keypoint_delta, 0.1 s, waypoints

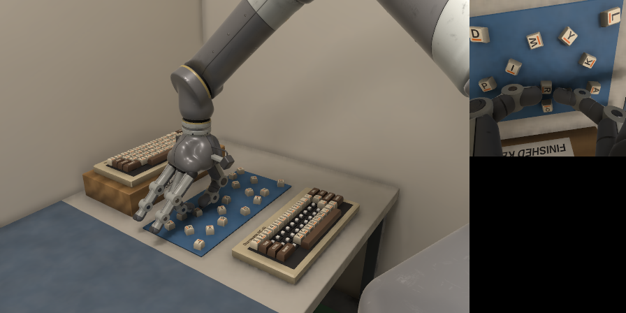R -87 473 782, -4 100 -4, -73 -6 -68, 14, tips 0 -20 157, 30 125 157, 0 18 160, -30 125 157. Camera 497, 0 41 91, 100 0 0

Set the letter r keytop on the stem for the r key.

R501505500502501504495500498t500499501i500500500m500500500r500500500
